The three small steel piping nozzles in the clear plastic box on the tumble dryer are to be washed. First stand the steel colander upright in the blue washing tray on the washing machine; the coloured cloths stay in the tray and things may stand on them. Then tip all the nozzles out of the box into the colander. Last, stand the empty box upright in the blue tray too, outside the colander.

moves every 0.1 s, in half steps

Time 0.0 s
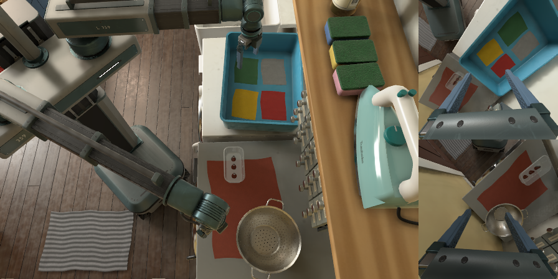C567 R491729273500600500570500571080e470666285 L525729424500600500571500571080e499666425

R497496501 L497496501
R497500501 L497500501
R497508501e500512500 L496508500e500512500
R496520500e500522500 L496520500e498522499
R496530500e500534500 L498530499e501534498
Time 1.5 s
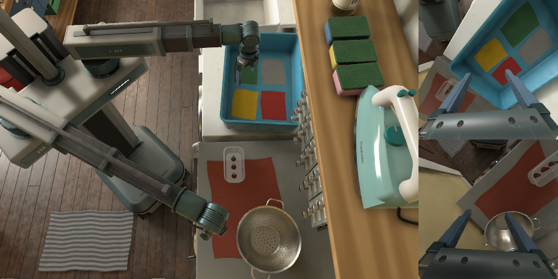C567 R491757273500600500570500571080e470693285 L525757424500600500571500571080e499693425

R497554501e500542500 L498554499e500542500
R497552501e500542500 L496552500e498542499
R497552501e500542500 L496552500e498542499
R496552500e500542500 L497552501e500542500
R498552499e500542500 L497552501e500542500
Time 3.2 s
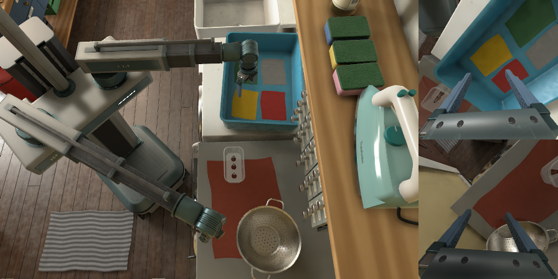C567 R488777271504600498571499570080e464714285 L527777421501600500567499574080e500714422

R436490471485508475500 L525496443498470492500
R428484468483510471500 L529494433496466491500
R424478471481510470500 L529494429495466490500
R423474472480510472500 L527494428495466490500
R423470477480512472500 L524494426492466490500
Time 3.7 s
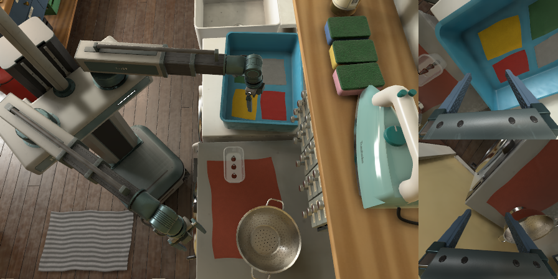C567 R469772263529594480576490565080e431714290 L535776403510599499541497591080e503714408

R422466481480512472500 L522494425492466490500
R421464483480510474500 L520494424492466490500
R428464487481508477500 L519494422489466491500
R441466493484506481500 L517492421486466492500
R458474496489506487500 L512492421486468492500
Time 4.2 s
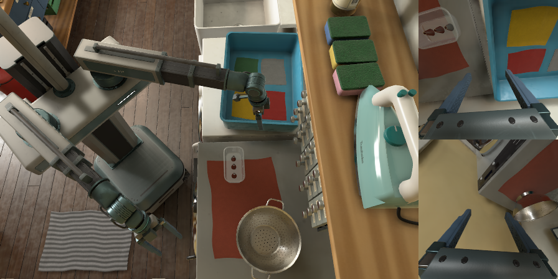C567 R450764259547579462578483560080e402714299 L541775381520598495509504600080e504714392

R475484499492504493500 L509492419487468495500
R488492500 L508492416485466493500
L507492418484468495500
L503490418483468497500
L501490417481468496500
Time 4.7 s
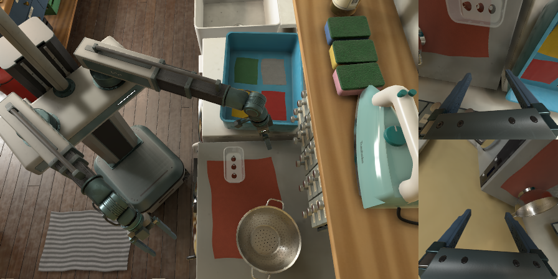C567 R447762259549577458579483559080e398714301 L543774358527596489478517596080e503714375

L497488416481468496500
L495488415480470498500
L493488414479470499500
L490488415479470499500
L488488416479470499500
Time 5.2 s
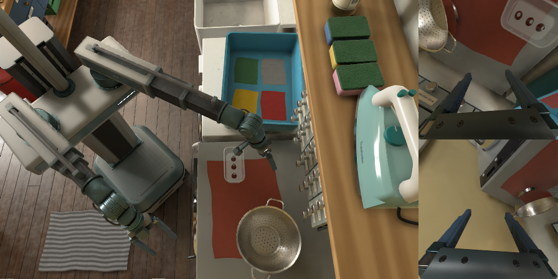C567 R447762259549577458579483559080e398714301 L542772334533592481452534580080e499714359

L483488415478470501500
L482488414477472503500
L480488413476472504500
L477486414476472504500
L473486416476474504500
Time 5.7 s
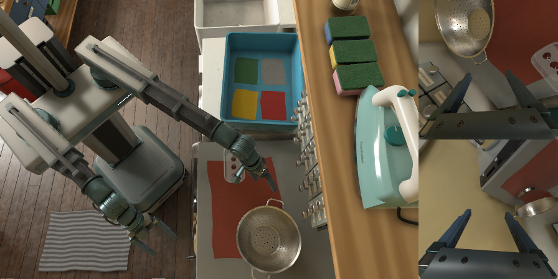C567 R447762259549577458579483559080e398714301 L537769309537588472431547555080e494714343

L471486417477474507500
L471486417476474509500
L468486418476474509500
L463484417476474509500
L461484418475476511500
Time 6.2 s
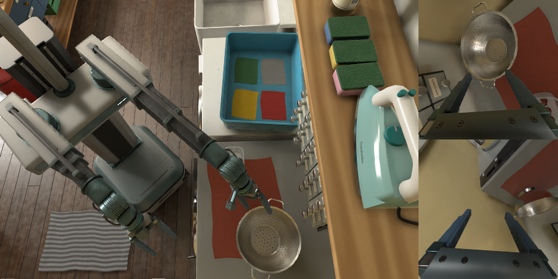C567 R447762259549577458579483559080e398714301 L529766286539584462417550524080e486714328

L460484420475476511500
L457484420474476512500
L457484425476478513500
L459486433478480513500
L465486446482484510500
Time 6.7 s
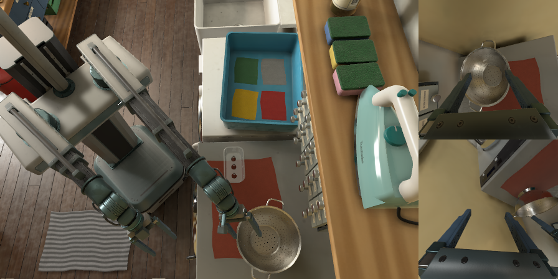C567 R447762259549577458579483559080e398714301 L517763264539579452409542494080e477714314

L475488464487490506500
L485492482492494505500
L492494493
hold
hold
hold
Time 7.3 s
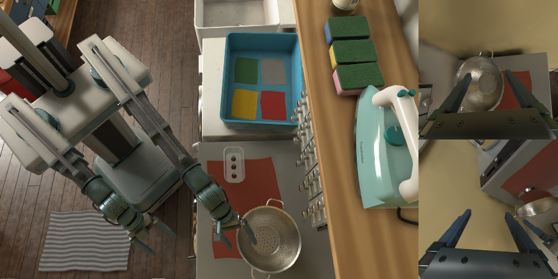C567 R447762259549577458579483559080e398714301 L513762258539577449408537487080e474714311

hold
hold
R496496502
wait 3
R499498502 L499498502
R499506502e500510500 L499506502e501510498
R499518502e500522500 L499518502e500522500
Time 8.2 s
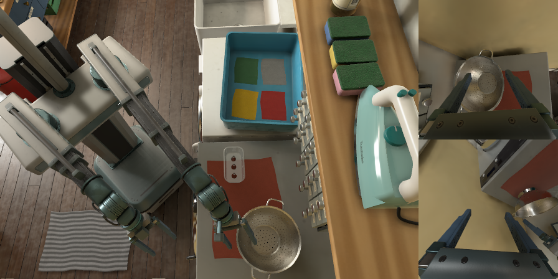C567 R447763259549577458579483559080e398714301 L514763258539577449408537487080e474714311

R499532502e501534498 L499532502e501534498
R499544502e502540497 L497544501e502540497
R499554502e506544494 L497554501e507544492
R499552502e505544496 L499552502e506544494
R499546502498500496500e501542498 L499546502e503542499
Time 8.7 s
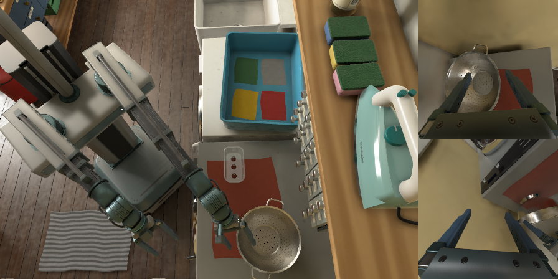C567 R447775259547578459579483559080e399726301 L514775258538578451408537487080e475726310

R499544502e500542500 L499544502e500542500
R497546501e501542498 L499546502e501542498
R499548502e501542498 L499548502e501542498
R499548502e503542499 L499548502e501542498
R499546502e501542498 L499546502e501542498
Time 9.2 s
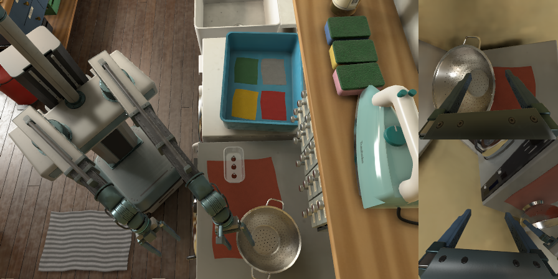C567 R447787259548578459579483559080e398738301 L514788258538578451408537487080e475738310

R499546502e501542498 L497546501e500542500
R499540502e499542502 L497540501e499542502
R499530502e495538504 L499528502e497538505
Re496520502 L499512502e498520503
R497500501
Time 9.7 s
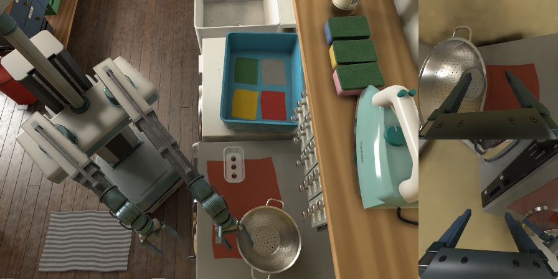C567 R447797259549576458578482560080e398748302 L513797258539577449408537487080e474748311

hold
hold
hold
L503496499500500500460
L505496496500500500460
L504496498500500500460
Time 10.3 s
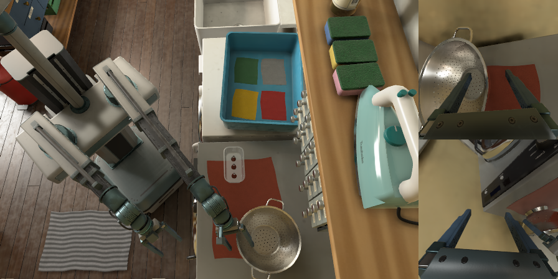C567 R447796259549577458578482559080e398748301 L514797258539577449408537487080e475748310

hold
L499496502500500500460
L499496502500500500460
L499496502500500500460
hold
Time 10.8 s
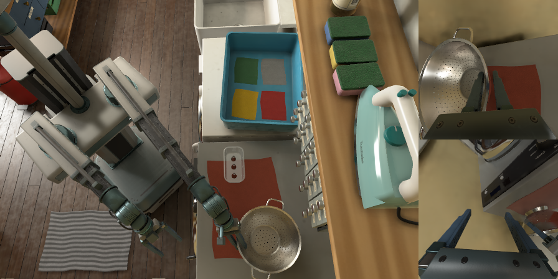C567 R447796259549577458578482559080e398748301 L514797258539577449408537487013e475748310

hold
hold
L503492499498500496500
L505488499497500493500
L509484496497500489500
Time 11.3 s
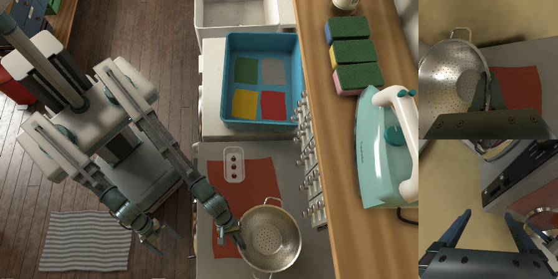C567 R447796259549577458578482559080e398748301 L515796257539576448408537486008e476748310

L511478493495500485500
L508474491493500484500
L497474493493500484500
L477480496496500488500
L457486498
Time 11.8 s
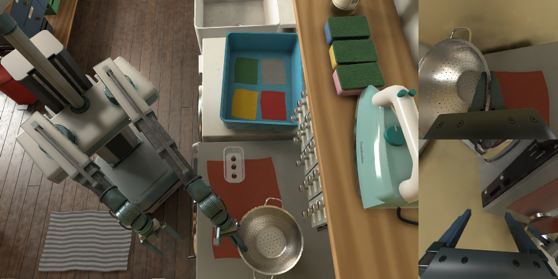C567 R447796259549577458578482559080e398748301 L515792255547569445413546484008e471748311

L452492502500500496500
L457494502
L469494500
L481494500
L492494502
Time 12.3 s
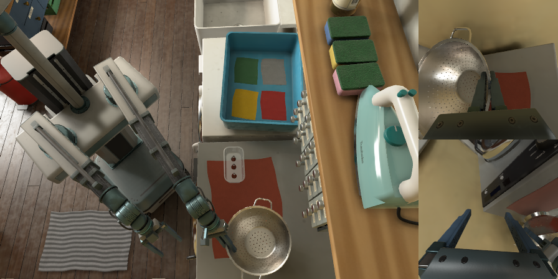C567 R447796259549577458578482559080e398748301 L505791254547569445413547484008e462748311

hold
hold
L499494502500500496500
R499496502 L499492502
R499490502e500494500 L498486503e499494502
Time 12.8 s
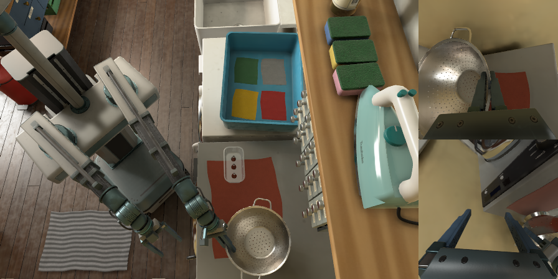C567 R447796259549577458578482559080e398748301 L505791254548568445413548484008e462748311

R499478502e500482500 L498474503e501482503
R499464502e500468500 L499462502e502468501
R499452502e499460502 L499450502e499460502
R499444502e495456504 L499440502e497456505
R498442503e495456504 L499438502e496456507
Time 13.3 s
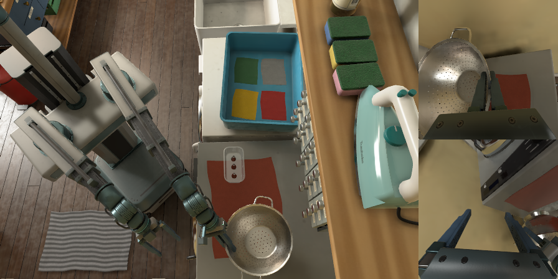C567 R447786259550576458578482560080e397739302 L505781254548567444414548484008e462739311

R498444503e496458502 L499440502e497458505
R499444502e499458502 L498442503e498458503
R500446500e500458500 L498446503e499458502
R499446502e500458500 L499446502e500458500
R499448502e500458500 L499444502e499458502
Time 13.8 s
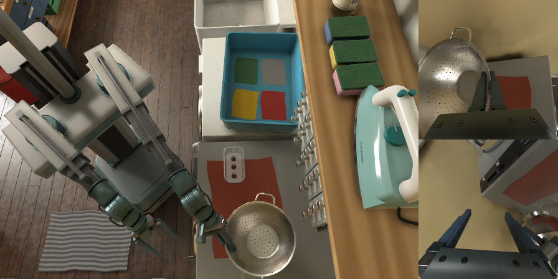C567 R447773259550575457578482560080e397727302 L505768254548567444414548484008e461727312

R499446502e500458500 L499444502503500499500e498458503
R497446501e500458500 L498444503e499458502
R497448501e500458500 L499446502e499458502
R499454502e504458498 L499452502e503458499
R499464502e505462496 L499462502e505462496
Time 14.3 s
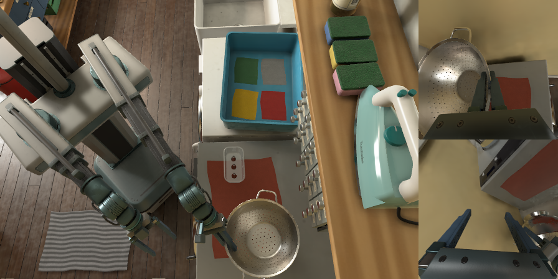C567 R447761259549576458578482560080e397714302 L505756254548568444414548484008e462714311

R499480502e504480498 L499476502e504480498
L499490502
hold
hold
L498494503
hold
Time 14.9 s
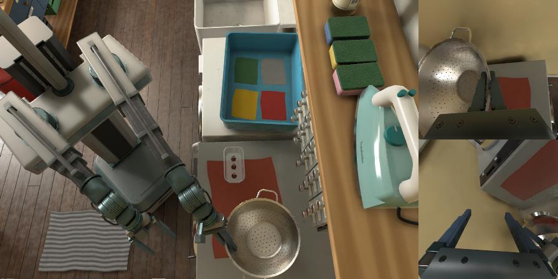C567 R447760259549577458578482559080e398712301 L505755255548568445413547484008e462712311

L496494511499502497500
L492494525499506497500
R498496503 L485496552502510497500
L480496579502514497500
L482496599502516497500
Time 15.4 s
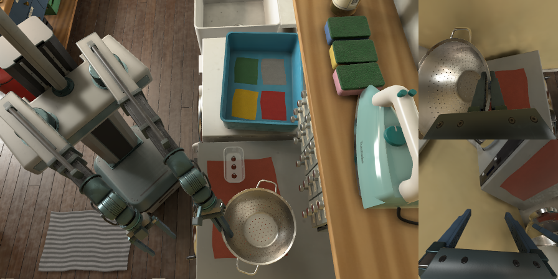C567 R447760259549577458578482560080e398712302 L502755268542569441412547493008e461712323

L487498607504516498500
L492500607504514498500
L494500606504514498500
L496500607503514499500
L498500608503512499500
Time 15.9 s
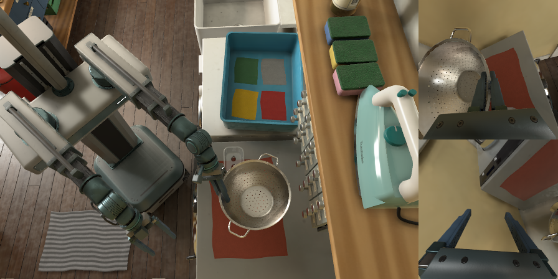C567 R447760259549577458578482560080e398712302 L500756297532571437411546507008e462712352

L501498608504510498500
L499498607504510498500
L498498608504510498500
L498498608504508498500
L496498607504508498500
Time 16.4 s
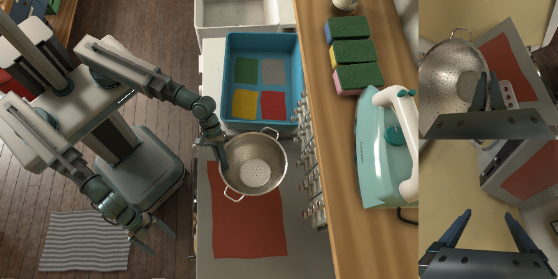C567 R447760259549577458578482560080e398712302 L500757327525572436412545517008e463712378

L494500606503508499500
L494500606503506499500
L494498606504506498500
L493498608503506499500
L493498608503504499500
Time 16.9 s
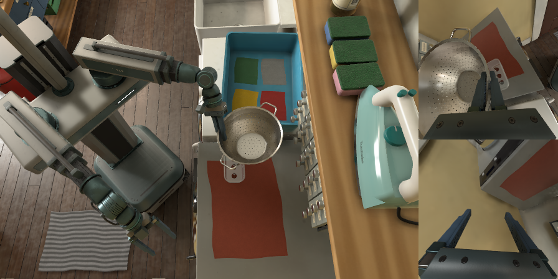C567 R447760259549577458578482560080e398712302 L499758357519574435413543523008e462712402

L496500607503502499500
L496500607503502499500
L499500607
L503498607503500499500
L505498578
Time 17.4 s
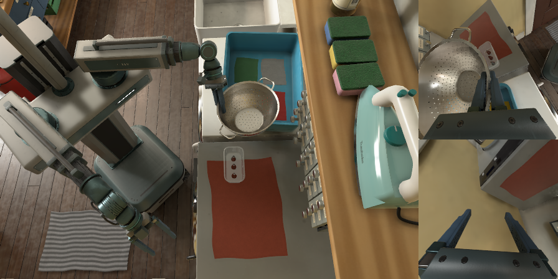C567 R447760259549577458578482560080e398712302 L499759386517575436412541525008e463712424

L503498534
hold
hold
L498494499
hold
hold
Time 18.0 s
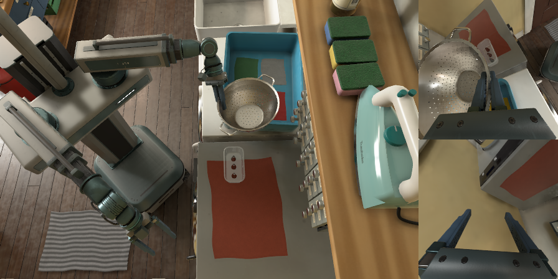C567 R447760259549577458578482560080e398712302 L500759388517576437412541525008e463712427

L499494509499500497500
L503494523498500499500
L511494548498498499500
L519496572
L527498586500496500500
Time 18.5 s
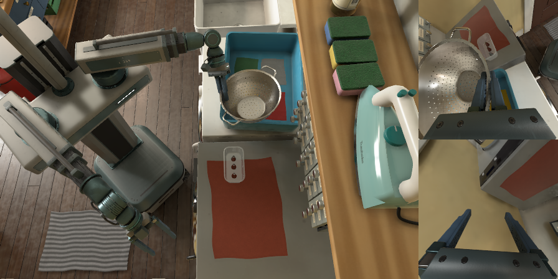C567 R447760259549577458578482560080e398712302 L503759401517575436412540524008e466712435

L538498588502494501500
L549498585501492498500
L555498582501492498500
L559498573500492500500
L557498560500494500500
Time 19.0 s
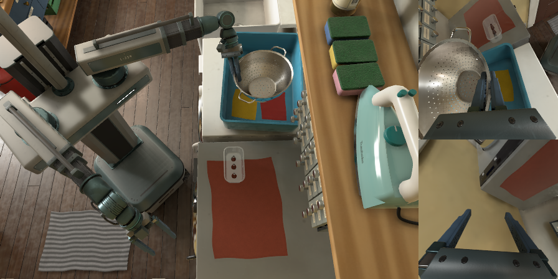C567 R447760259549577458578482560080e398712302 L518760423519576438409537518008e480712453

L545496541501496498500
L527496525499496497500
L512494512
L502494504
L500496500500500496500
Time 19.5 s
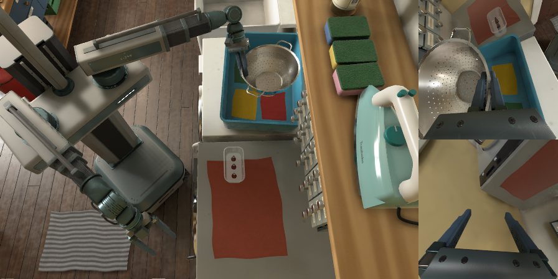C567 R447760259549577458578482560080e398712302 L524760428520576439409537516008e487712459

L497496501
hold
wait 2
L496494500
hold
hold
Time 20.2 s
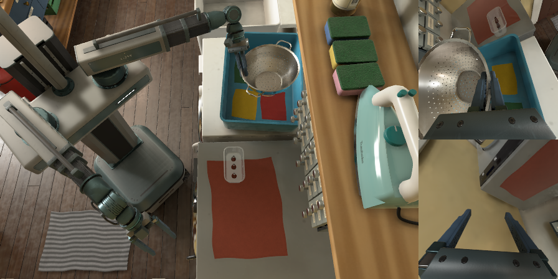C567 R447760259549577458578482560080e398712302 L524760428521576439409537516008e486712459

hold
L498496499
R496506500e500508500 L498502499e502508501
R496518500e500520500 L497516501e501520503
R498532499e500534500 L497528501e501534503
R498542499e504540498 L497540501e503540499
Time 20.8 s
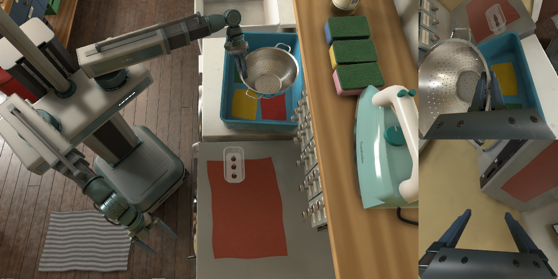C567 R447765259549577458578483559080e398716301 L524765428521576439409537516008e486716459

R497552501e505544496 L497550501e502544497
R497554501e506544494 L498552499e503544495
R498548499e504542498 L498546499e503542499
R498548499e501542498 L497544501e502542501
R497548501e501542498 L497544501e502542501
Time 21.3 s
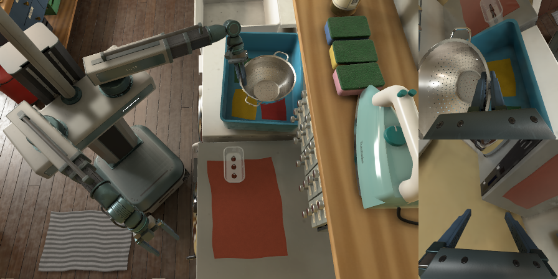C567 R447779259548578459579483559080e398728301 L524779428520578440408537517008e487728458

R497548501e501542498 L497546501e502542501
R497548501e500542500 L497546501e502542501
R497548501e501542498 L497546501e502542501
R497546501e500542500 L498542499e502542501
R498544499e500542500 L500540500e501542503
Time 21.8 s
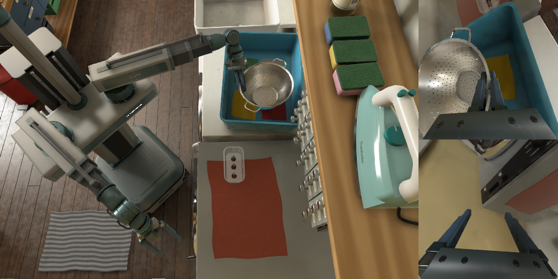C567 R447791259548578459579483559080e398741301 L524791428520577440408537517008e487741458

R497538498e496542502 L499534502e500542507
R496526500e495532504 L497524501e499532506
hold
hold
hold
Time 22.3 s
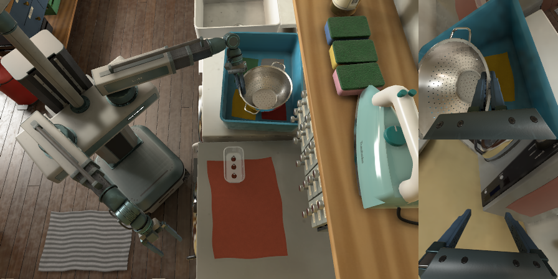C567 R447796259549577458578483559080e398748302 L524796428521576439409537516008e486748459

hold
L498496499500500500540
R498498499 L497496501500500500540
L499496502499500497540
L497496501499500497540
L497496501499500497540
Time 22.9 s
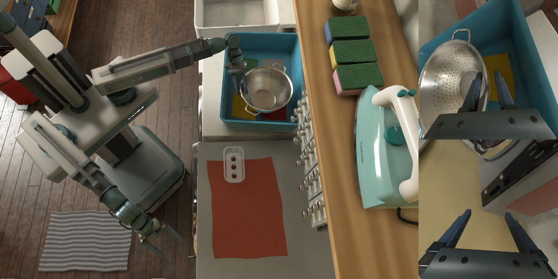C567 R447796259549577458578482560080e398748301 L524796428520577439408537516035e487748459

L498496499498500499527
L498498499500500500500
hold
hold
hold
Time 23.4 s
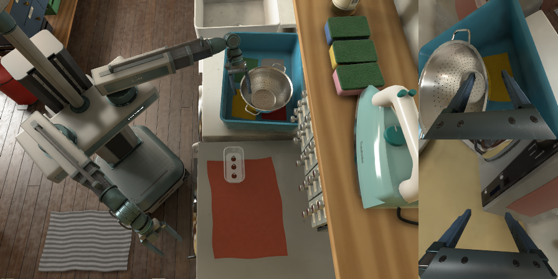C567 R447796259549577458578482560080e398748301 L524796428520577439409537516062e487748459

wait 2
R497494501 L497494501
R497482501e500486500 L497482501e499486502
R497466501e500468500 L497464501e499468502
R498452499e499458502 L497450501e499458502
R500444500e498456503 L498444499e500456504
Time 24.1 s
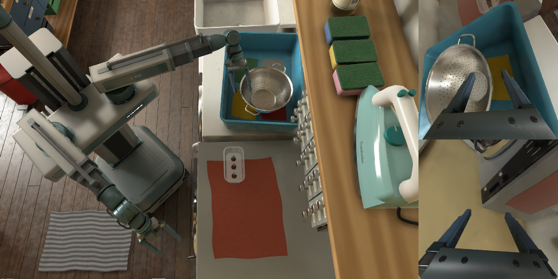C567 R447789259549576458578482560080e398741302 L524789428520576438409537516062e486741459

R497442501e495456504 L500442500e499456506
R497446501e496458502 L499444502e500458504
R498454499e503458499 L497454501e499458497
R498470499e506466494 L498470499e501466494
L498486499
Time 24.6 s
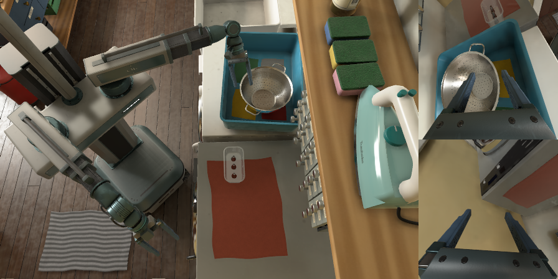C567 R447778259549576458578482560080e398730302 L524778428520576439409537516062e487730459

hold
hold
hold
L495496485500498500472
L492496467499494502500
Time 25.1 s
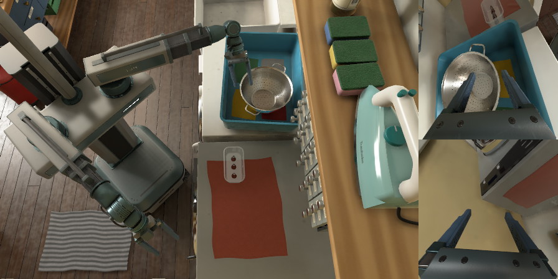C567 R447778259549577458578482560080e398730301 L524778427521576439408537515062e486730458

L487494441497488505500
L482494417496484507500
L478492405494484506500
L475492401493484508500
L473492402493486508500
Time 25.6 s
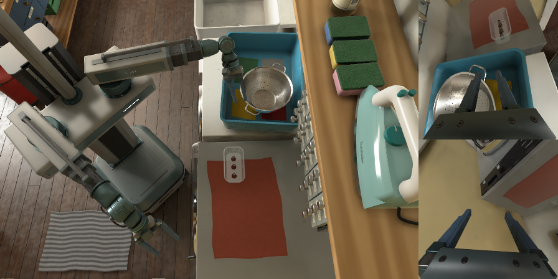C567 R447778259549577458578482559080e398730301 L519777404524575439405532501034e478730439

L471494401495488509500
L471494401494490510500
L470494403494494510500
L467494403494496510500
L465494402494498510500
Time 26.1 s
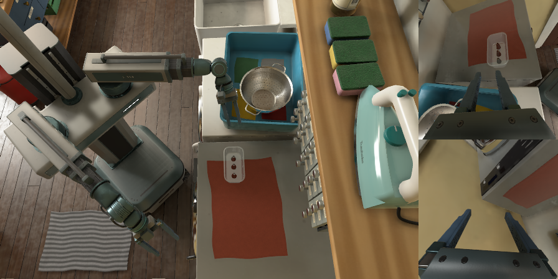C567 R447778259549577458578483559080e398730301 L511777376523574437403522492034e472730418

L465494402494502510500
L464494404496506511500
L465496414496510511500
L469496428497510510500
L478496452498508508500
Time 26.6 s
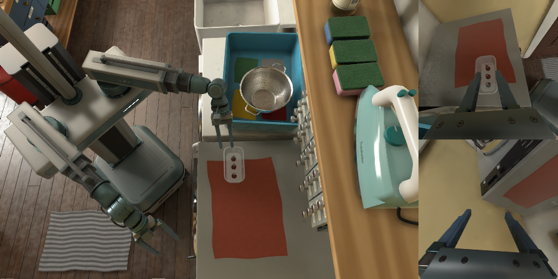C567 R447778259549577458578482559080e398730301 L502776351511574434401512496034e470730400

L485496470499506506500
L492496486499504502500
hold
hold
hold
hold
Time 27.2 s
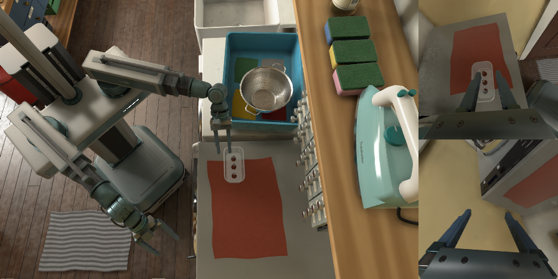C567 R447778259549577458578482559080e398730301 L500776347508574433400510499034e471730397

R499498502 L499498502
R499504502e500506500 L499504502e502506501
R499516502e500520500 L499516502e502520501
R497530501e500534500 L497530501e502534501
R498542499e504540498 L497544501e502540497
R500552500e506544494 L497552501e503544495
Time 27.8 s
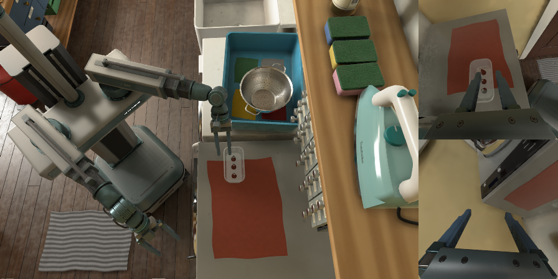C567 R447784259549577458578483559080e398736301 L500783347508574433400510499034e471736397

R499554502e508544495 L500554500e504544493
R497550501e504542498 L499550502e503542495
R497546501e500542500 L497546501e503542499
R497546501e501542498 L497546501e501542498
R499548502e501542498 L499548502e503542499
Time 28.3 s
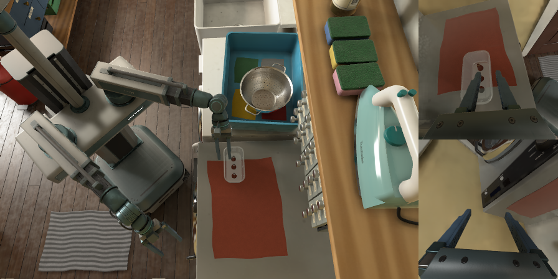C567 R447798259548578459579483559080e398749301 L500796347507575434400509500034e471749397

R499546502e501542498 L499546502e503542499
R499546502e500542500 L497546501e503542499
R497548501e501542498 L497548501e501542498
R498544499e500542500 L500544500e502542501
R498534499e495542504 L500532500e501542505
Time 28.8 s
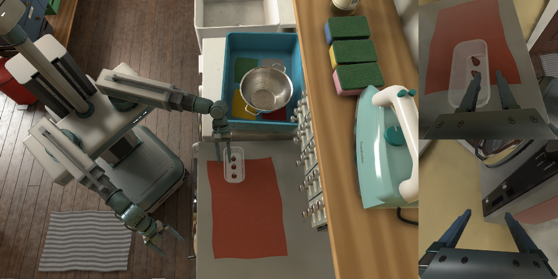C567 R447810259548577459579483559080e398761301 L500808347507575434400509500034e471761397

R499518502e495526504 L497518501e500526504
hold
hold
hold
hold
L499498502500500500495
